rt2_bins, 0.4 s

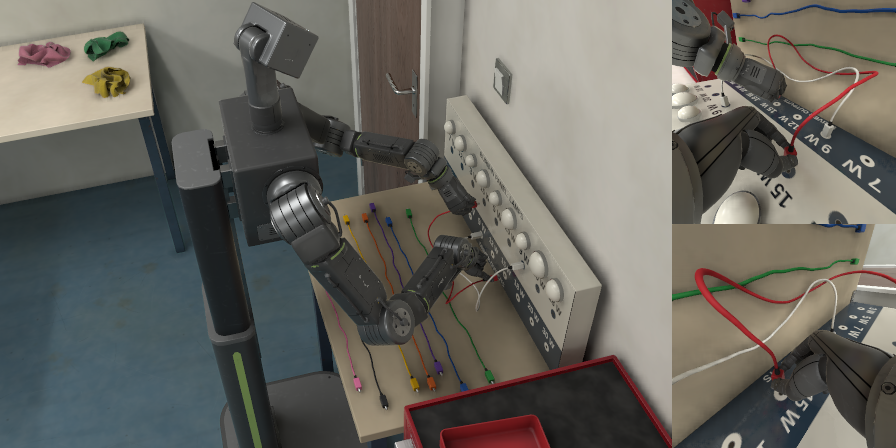R 546 -73 53, 72 -29 -63, 0 91 -42, 2, tips 12 30 104, 13 50 105, 6 38 52, -9 36 47, -18 35 43. L 543 81 169, 72 29 -63, 0 91 42, 2, tips 13 -28 104, 13 -49 105, 6 -38 53, -8 -36 47, -19 -36 43. Base. Camera -55 -1282 1440, 13 73 -67, 97 -23 -6

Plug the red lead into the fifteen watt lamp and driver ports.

0 136 128 128 128 128 130 255 128 128 128 128 128 128 128 128 128 128 128 128 128 128 128 136 129 128 128 128 128 255 128 128 128 128 128 128 128 128 128 128 128 128 128 128 128 128 128 128
